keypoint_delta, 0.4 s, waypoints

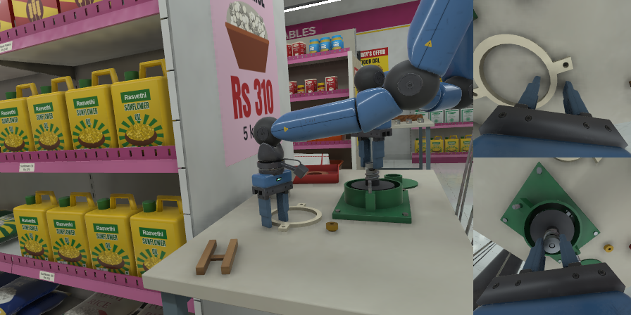R 352 178 891, 0 100 0, -48 0 88, 31. L 73 286 815, 0 100 0, -81 0 -59, 46. Base. Camera 1140, -1 14 99, 100 9 0

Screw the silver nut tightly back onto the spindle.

R499500500506500490494501511 L500500500 B499500500
